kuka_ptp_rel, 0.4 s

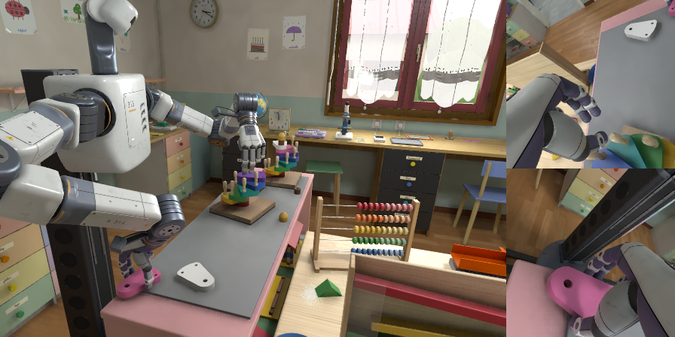R joints 78 84 -115 127 104 -72 -112, 220 -315 824, 0 0 -100, -84 55 0, 55, tips 15 9 124, 24 77 126, 7 82 125, -10 40 66, -21 39 59. L joints 56 29 -48 114 74 -85 -7, 463 24 1000, 0 0 -100, -25 97 0, 21, tips 18 -29 125, 24 -65 125, 6 -65 125, -10 -40 66, -21 -39 60. Torso joints 695. Base. Camera 513 -939 1322, -3 95 -32, 100 3 1

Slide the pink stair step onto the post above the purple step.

R: PTP_REL {A1 1.64, A2 -0.35, A3 1.97, A4 1.86, A5 1.68, A6 -1.94, A7 2.94}
R: GRIP(36.5)
R: SET_thumb({thumb_x 0.8, thumb_y 21.1, thumb_z -2.5})
R: SET_index({index_x -0.8, index_y -6.3, index_z -1.4})
R: SET_middle({middle_x -0.5, middle_y -9.2, middle_z -1.8})
R: SET_ring({ring_x 0.0, ring_y 0.4, ring_z -2.6})
R: SET_little({little_x 0.2, little_y 0.2, little_z -3.0})
L: PTP_REL {A1 -1.07, A2 8.41, A3 5.88, A4 -6.17, A5 8.05, A6 -0.45, A7 -13.06}
L: GRIP(21.1)
L: SET_thumb({thumb_x -1.1, thumb_y 0.0, thumb_z 0.0})
